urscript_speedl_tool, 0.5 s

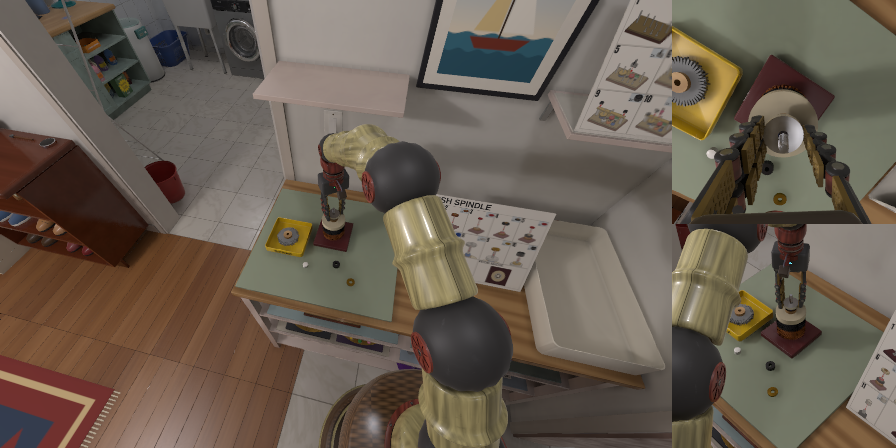R -6 775 644, 0 100 0, 93 0 36, 41. Camera 1769, 0 80 60, 100 0 0

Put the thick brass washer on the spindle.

speedl(in_tool([0.000, -0.001, -0.001, 0.00, 0.00, 0.00]), a=5)
rq_move(153)
